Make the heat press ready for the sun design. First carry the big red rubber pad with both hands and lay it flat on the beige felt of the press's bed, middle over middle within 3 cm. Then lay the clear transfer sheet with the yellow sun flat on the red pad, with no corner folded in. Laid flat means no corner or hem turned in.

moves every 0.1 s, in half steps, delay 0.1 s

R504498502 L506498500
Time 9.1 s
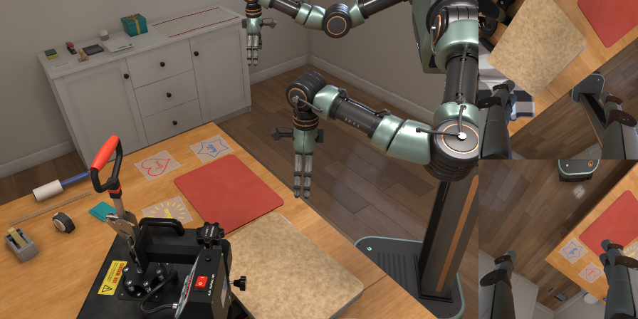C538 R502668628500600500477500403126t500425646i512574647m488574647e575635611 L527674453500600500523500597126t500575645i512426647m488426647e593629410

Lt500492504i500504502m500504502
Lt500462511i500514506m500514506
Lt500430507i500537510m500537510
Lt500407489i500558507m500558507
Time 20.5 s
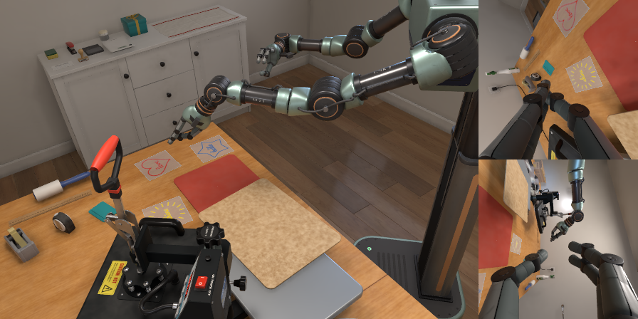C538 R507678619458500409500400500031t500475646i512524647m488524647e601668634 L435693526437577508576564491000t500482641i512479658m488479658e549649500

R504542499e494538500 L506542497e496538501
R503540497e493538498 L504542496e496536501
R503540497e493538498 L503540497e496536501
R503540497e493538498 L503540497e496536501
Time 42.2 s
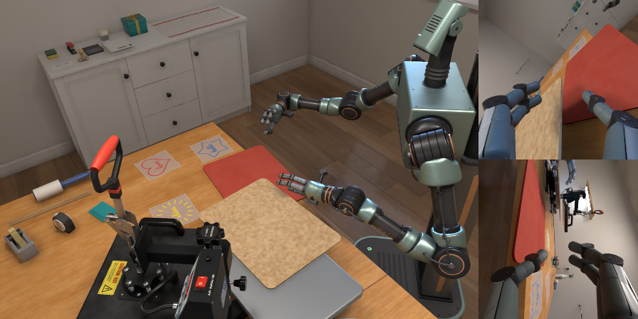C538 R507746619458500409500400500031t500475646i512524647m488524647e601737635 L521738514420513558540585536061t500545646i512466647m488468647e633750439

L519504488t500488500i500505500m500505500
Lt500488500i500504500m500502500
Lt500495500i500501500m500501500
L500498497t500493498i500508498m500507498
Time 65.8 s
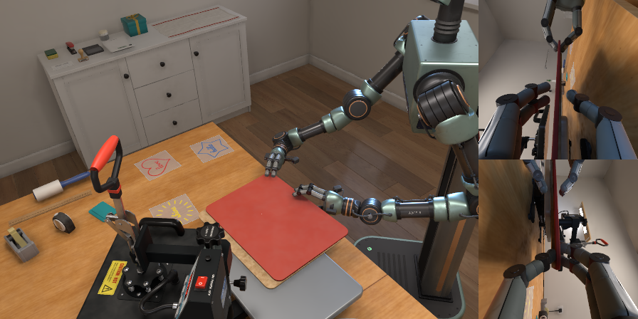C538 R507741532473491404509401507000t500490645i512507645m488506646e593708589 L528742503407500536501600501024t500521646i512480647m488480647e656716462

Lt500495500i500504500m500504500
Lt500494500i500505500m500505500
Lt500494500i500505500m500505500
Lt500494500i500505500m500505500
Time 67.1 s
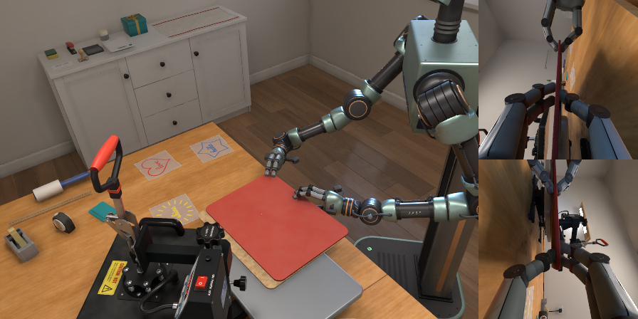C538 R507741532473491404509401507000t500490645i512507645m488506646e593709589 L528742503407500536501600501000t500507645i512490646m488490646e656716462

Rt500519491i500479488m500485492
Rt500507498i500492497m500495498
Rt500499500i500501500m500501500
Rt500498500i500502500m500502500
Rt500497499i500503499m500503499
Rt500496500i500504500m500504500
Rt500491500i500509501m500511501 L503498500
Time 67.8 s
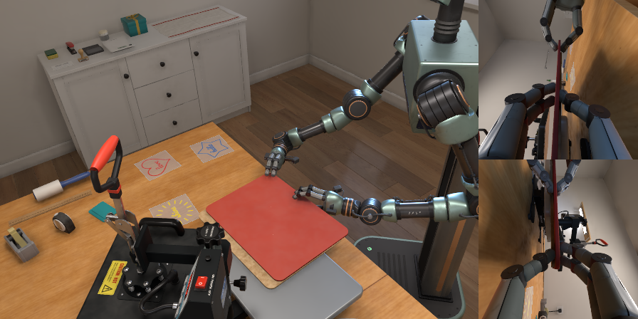C538 R507741532473491404509401507005t500487645i512510645m488508646e593708589 L528742503407500536500600501000t500506644i512490646m488490646e656716462

Rt500490500i500509501
Rt500495500m500508500
Rm500504500
hold
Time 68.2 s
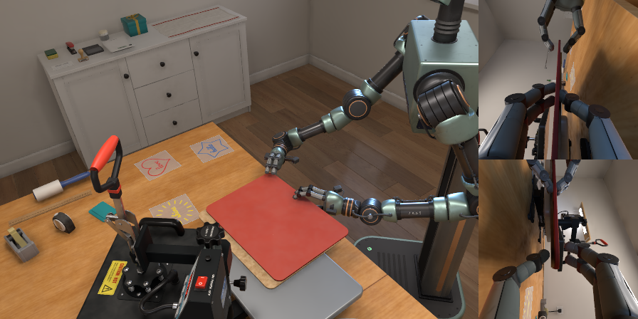C538 R507741532473490404510401507023t500478645i512519646m488518646e593708589 L528742503407500536500600501000t500506644i512490646m488490646e656716462

Ri500501500
Rm500501500
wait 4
R501500499
hold
hold
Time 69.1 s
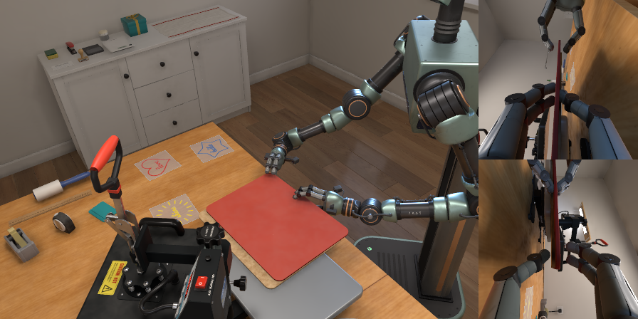C538 R507741532473491404509401507024t500479645i512520647m488520646e592708589 L528742503407500536500600501000t500506644i512490646m488490646e656716462

hold
R507496510499500499500 L503498497
R512496522 L503498494
R521498543 L503498489
R528498561 L503498486
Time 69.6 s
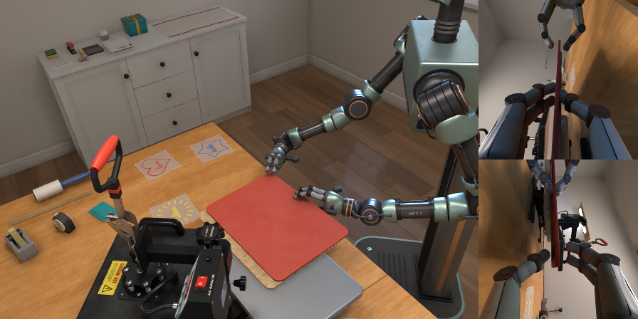C538 R508741534473490404509401508024t500479645i512520647m488520646e594709589 L528742502407500536500600501000t500506644i512490646m488490646e656716461

R535496577501502499500 L504498480
R537494585 L505498476
R537492588501504499500 L507498472
R534490591502506496500 L508498471
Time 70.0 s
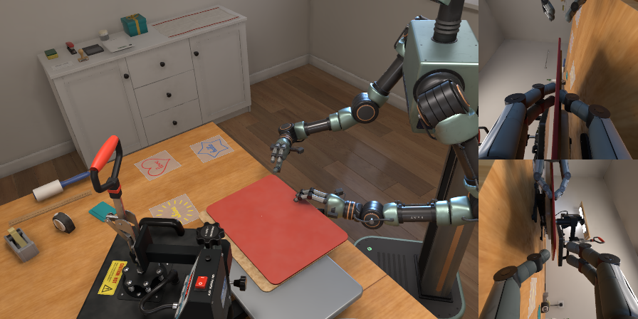C538 R514741548472492404508401507024t500479645i512520647m488520646e604717595 L529742498407500537500600501000t500506644i512490646m488490646e655715456

R534490591503508494500 L509498468
R533488589502510496500 L509498465
R534488591502510496500 L507498464
R532486588503510494500 L509498465
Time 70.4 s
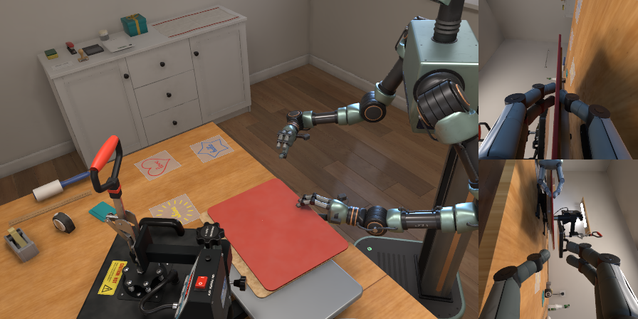C538 R521739568467495406505400504024t500479645i512520647m488520646e615722604 L530742492407500537501600501000t500506644i512491645m488490646e654711446

R530486589503510494500 L509498465
R530488586503510494500 L509498468
R527490571503508497500 L508498473
R518492552503506497500 L507498480
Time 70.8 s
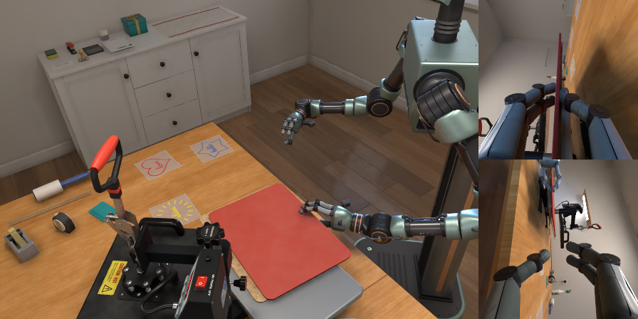C538 R527737586460499408501400501024t500479645i512520647m488520646e624723616 L532742484407500537501600501000t500507644i512491645m488490646e653706437

R509494527 L503498489
hold
hold
Li500522490m500524487
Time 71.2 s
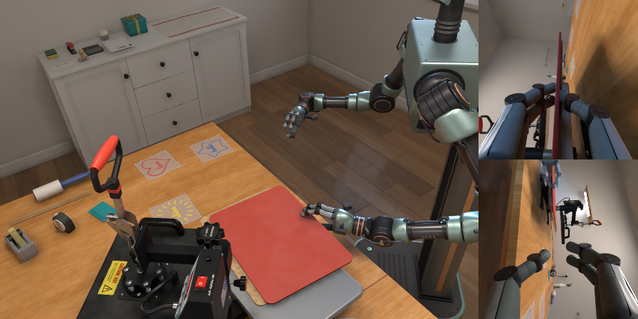C538 R529736593457500409499400500024t500479645i512520647m488520646e628722621 L532742482407500537501600501000t500507644i512491645m488490646e652704434

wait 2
Lt500486493i500511496m500513495
Lt500499500i500501500m500501500
Lt500501500i500499500m500498500
Lt500502500i500497500m500497500
Lt500503499i500496500m500496499
Lt500509499i500491500m500492499
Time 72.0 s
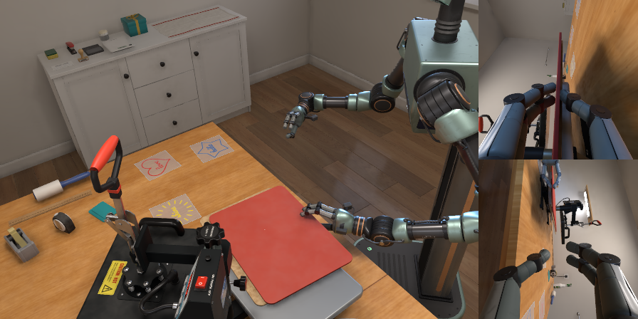C538 R529736593458500409500400500024t500479645i512520647m488520646e628722621 L532742482407500537500600501004t500510645i512489646m488488647e652705434

Lt500513500i500491501m500493500
Lt500509501i500494501
hold
hold
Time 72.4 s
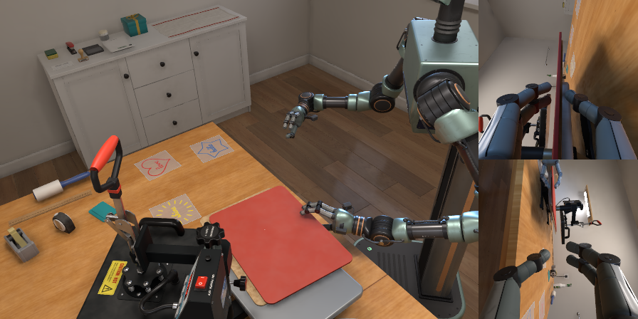C538 R529736593458500409500400500024t500479645i512520647m488520646e628722621 L532742482407500536501600501022t500520645i512481646m488481646e652705434

Lm500499500
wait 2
L528498504
L553498511
L567498514
L563498513499502501500
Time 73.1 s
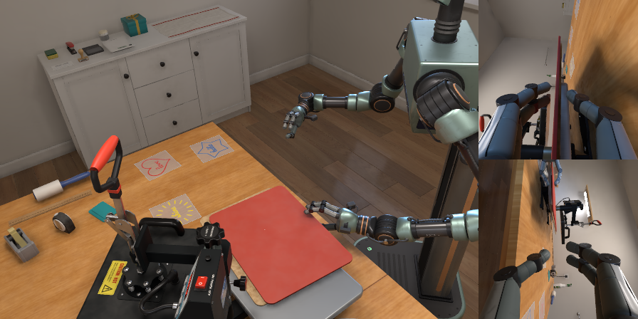C538 R529736593458500409500400500024t500479645i512520647m488520646e628722621 L537742483407501536501600501024t500521646i512480647m488480647e656703435

L541498509
hold
hold
hold
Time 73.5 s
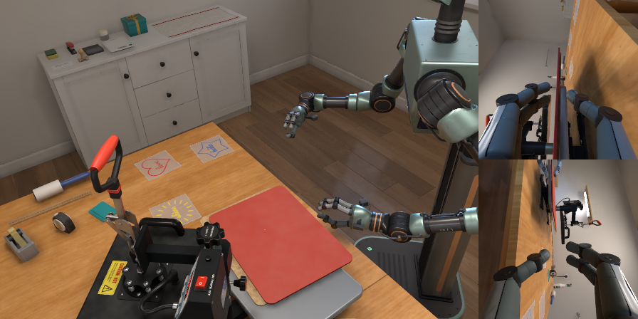C538 R529736593458500409500400500024t500479645i512520647m488520646e628722621 L546741485407500537500600500024t500521646i512480647m488480647e663700437

L501500499
hold
R503494500 L503494500
R503484500e500486500 L501484499e500484500
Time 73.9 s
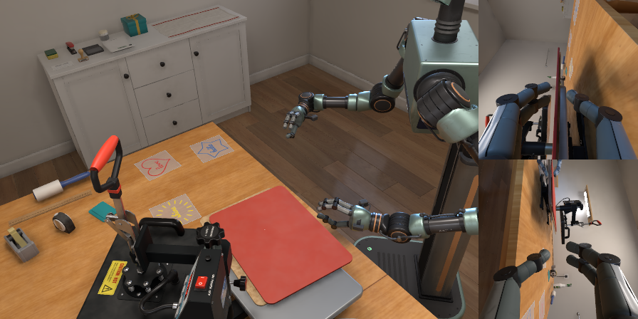C538 R529736593458500409500400500024t500479645i512520647m488520646e628722621 L545742485407500537500600500024t500521646i512480647m488480647e662700437

R503468500e500468500 L501468499e500468500
R501454499e499456499 L501454499e500456500
R501444499e501454501 L503444500e500450494
R501442499e501456501 L503442500e500448492
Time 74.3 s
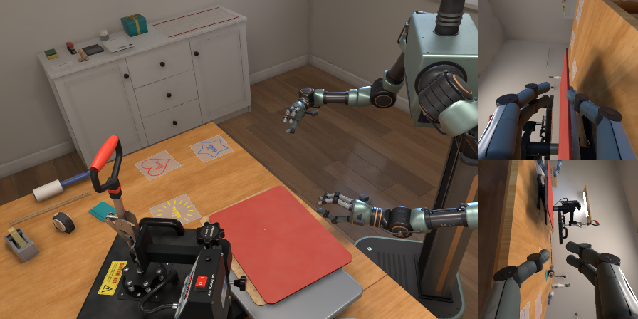C538 R529729593458500409500400500024t500479645i512520647m488520646e628717621 L545734485407500537500600500024t500521646i512480647m488480647e662694437

R503450500e501456501 L503450500e500454497
R503454500e500456500 L500454500e500456500
R501456501e499454499 L500456500e500458503
R503458500e499456499 L501458499e501458501
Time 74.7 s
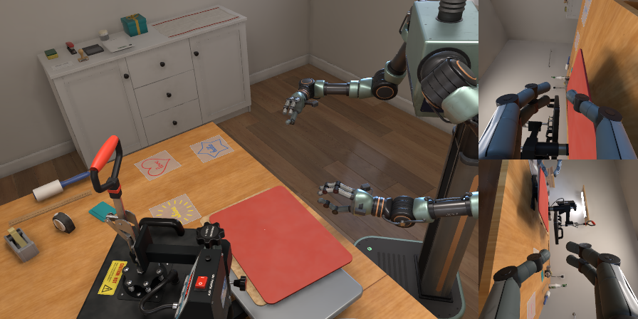C538 R529718593458500409500400500024t500479645i512520647m488520646e628707621 L545724485407500537500600500024t500521646i512480647m488480647e662684436

R501456499e499456499 L503456500e501456501
R501458499e499456499 L503458500e501458501
R503466500e496456498 L503466500e500464508
Re496472498 Le500478508
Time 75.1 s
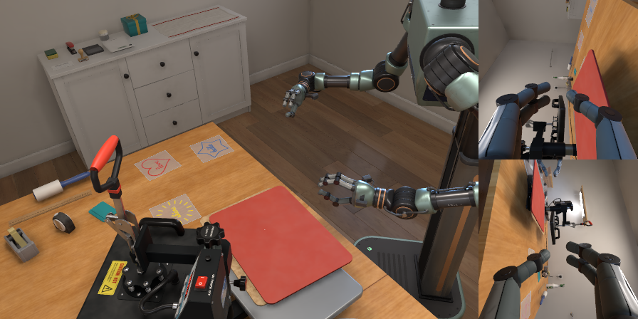C538 R529710593458500409500400500024t500479645i512520647m488520646e628698621 L545716485407500537500600500024t500521646i512480647m488480647e662675436

hold
R500500500
R500496500 L500496500
hold
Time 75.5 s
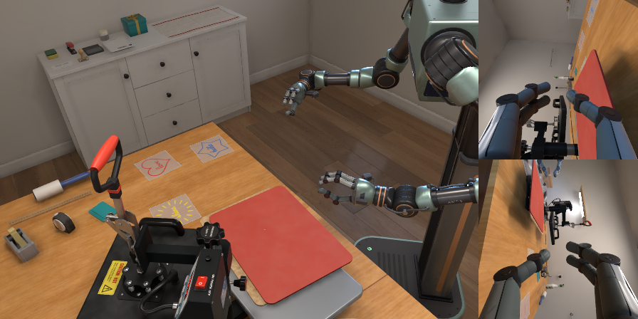C538 R529709593458500409500400500024t500479645i512520647m488520646e628695620 L545715485407500537500600500024t500521646i512480647m488480647e662673437

hold
Lt500494501i500501502m500501502
Lt500477501i500504505m500504505
Lt500457495i500508507m500508508
Lt500448485i500510506m500510507
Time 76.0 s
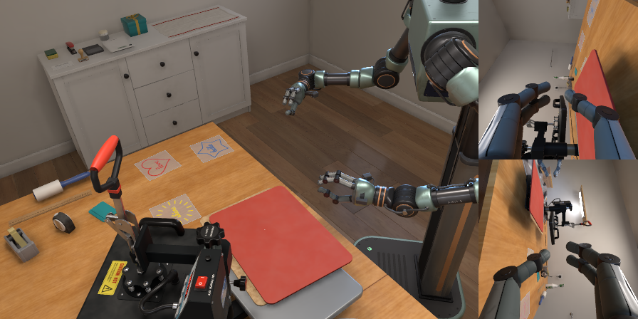C538 R529709593458500409500400500024t500479645i512520647m488520646e628695621 L545714485407500537500600500018t500515647i512480649m488480649e662672437

Lt500460484
hold
Lt500478485i500510499m500510499
Lt500481487i500512499m500512498
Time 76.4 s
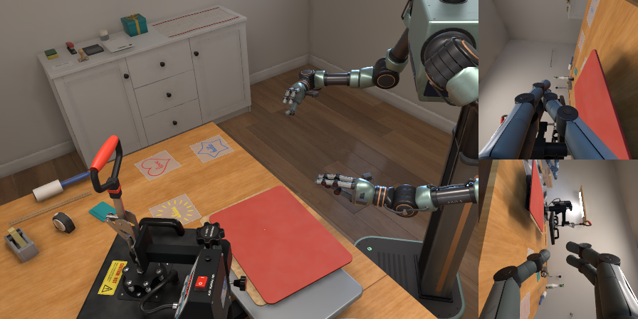C538 R529709593458500409500400500024t500479645i512520647m488520646e628695621 L545714485407500537500600500000t500481644i512479657m488478657e662672437

L501498501t500483487i500511499
L479506516495502488500i500511499m500513498
L455516536490504477500t500482486i500510499
L457514534490504480500t500481485i500512498m500510499
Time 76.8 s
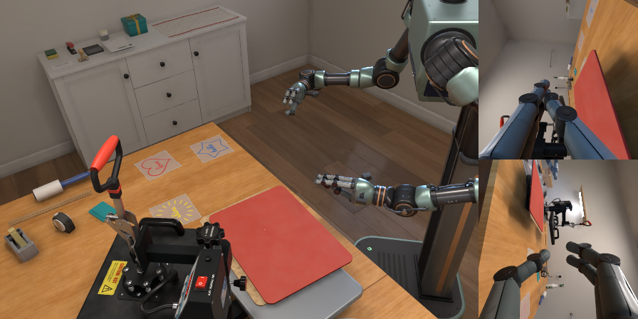C538 R529709593458500409500400500024t500479645i512520647m488520646e628695621 L544715486407503537503600499000t500481644i512478658m488478657e662673438

L479506516493502490500i500510499
Lt500481484i500511499m500508499
L504498499t500482484i500509499m500508499
Lt500481483i500511499
